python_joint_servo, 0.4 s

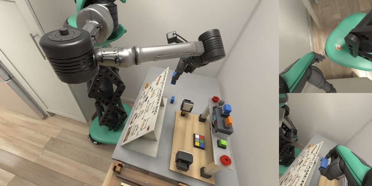R joints 90 121 -89 113 -51 80 126, 234 -440 1156, -19 17 -97, 67 74 0, 15, tips 15 25 124, 15 67 125, 7 45 63, -10 43 56, -22 42 51. L joints 0 8 -4 20 32 -26 -38, 70 271 516, -64 5 -76, -74 23 64, 96, tips 15 12 123, 21 -106 124, 4 -106 125, -13 -107 122, -28 -104 102. Torso joints 411. Base. Camera -77 -771 1484, 28 64 -72, 92 -38 3
right.servo_j([1.564, 2.106, -1.548, 1.973, -0.894, 1.397, 2.205])
right.gripper.move(0.015)
right.move_thumb(0.015, 0.025, 0.124)
right.move_index(0.015, 0.067, 0.125)
right.move_middle(0.007, 0.045, 0.063)
right.move_ring(-0.010, 0.043, 0.056)
right.move_little(-0.022, 0.042, 0.051)
left.servo_j([0.003, 0.139, -0.064, 0.344, 0.560, -0.458, -0.672])
left.gripper.move(0.096)
left.move_thumb(0.015, 0.012, 0.123)
left.move_index(0.021, -0.106, 0.124)
left.move_middle(0.004, -0.106, 0.125)
left.move_ring(-0.013, -0.107, 0.122)
left.move_little(-0.028, -0.104, 0.102)
torso.move(0.411)
base.move(0.000, 0.000, 0.000)

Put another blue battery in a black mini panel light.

right.servo_j([1.568, 2.198, -1.554, 1.820, -0.902, 1.379, 2.231])
right.gripper.move(0.000)
right.move_thumb(0.016, 0.045, 0.119)
right.move_index(0.018, 0.047, 0.119)
right.move_little(-0.021, 0.041, 0.051)
left.servo_j([0.003, 0.139, -0.064, 0.344, 0.560, -0.459, -0.671])
